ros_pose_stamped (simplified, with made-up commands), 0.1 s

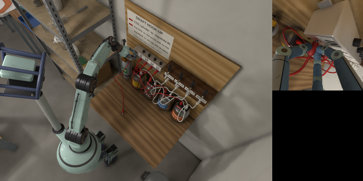R 657 116 391, 54 -42 -73, -3 -87 48, 6, tips 0 -23 145, 5 1 147, -5 2 146. Base. Camera 4 -505 1444, 36 33 -87, 68 -74 0
pose: {position: {x: 0.6569, y: 0.1162, z: 0.3908}, orientation: {x: 0.927, y: 0.056, z: 0.279, w: 0.244}}
gripper: {position: 0.0058}
thumb: {thumb_x: 0.0000, thumb_y: -0.0228, thumb_z: 0.1452}
index: {index_x: 0.0047, index_y: 0.0013, index_z: 0.1473}
middle: {middle_x: -0.0046, middle_y: 0.0019, middle_z: 0.1463}
base: {forward: 0.0000, left: 0.0000, turn_left: 0.000}

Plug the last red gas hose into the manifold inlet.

pose: {position: {x: 0.6674, y: 0.1164, z: 0.3891}, orientation: {x: 0.926, y: 0.055, z: 0.281, w: 0.244}}
gripper: {position: 0.0370}
thumb: {thumb_x: 0.0000, thumb_y: 0.0058, thumb_z: 0.1285}
index: {index_x: -0.0331, index_y: -0.0188, index_z: 0.1069}
middle: {middle_x: 0.0316, middle_y: -0.0181, middle_z: 0.1084}
base: {forward: 0.0001, left: 0.0000, turn_left: 0.000}
